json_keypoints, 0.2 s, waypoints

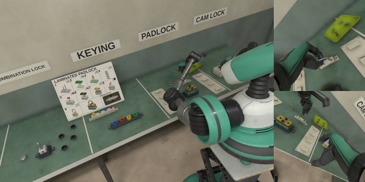R 463 -202 1021, 0 -1 -100, 98 19 0, 82, tips 15 -2 124, 24 95 125, 7 95 125, -10 40 66, -22 39 59. L 651 7 949, 1 -1 -100, -98 -20 -1, 5, tips 15 -36 124, 24 -55 125, 7 -56 125, -10 -42 57, -22 -41 52. Camera -357 510 1701, 78 -9 -62, -22 -97 -13
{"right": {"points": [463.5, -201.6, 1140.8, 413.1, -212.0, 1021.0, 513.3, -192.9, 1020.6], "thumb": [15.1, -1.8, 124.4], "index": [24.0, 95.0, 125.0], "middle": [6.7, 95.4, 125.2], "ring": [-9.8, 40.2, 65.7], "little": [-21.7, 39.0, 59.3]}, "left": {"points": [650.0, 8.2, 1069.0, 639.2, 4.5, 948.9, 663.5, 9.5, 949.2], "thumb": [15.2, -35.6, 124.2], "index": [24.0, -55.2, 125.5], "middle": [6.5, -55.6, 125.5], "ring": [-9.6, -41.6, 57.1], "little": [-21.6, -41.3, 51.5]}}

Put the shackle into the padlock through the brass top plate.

{"right": {"points": [463.3, -201.9, 1140.9, 412.8, -212.3, 1021.1, 513.2, -193.2, 1020.7], "thumb": [15.4, -1.9, 124.3], "index": [24.0, 95.2, 125.0], "middle": [6.7, 95.6, 125.2], "ring": [-9.8, 40.3, 65.8], "little": [-21.1, 39.7, 58.6]}, "left": {"points": [639.2, 9.3, 1105.3, 630.7, 6.2, 985.3, 650.3, 10.2, 985.4], "thumb": [16.0, -44.5, 121.9], "index": [23.0, -50.5, 124.0], "middle": [6.1, -50.8, 123.4], "ring": [-9.7, -42.1, 56.4], "little": [-21.3, -41.3, 51.3]}}
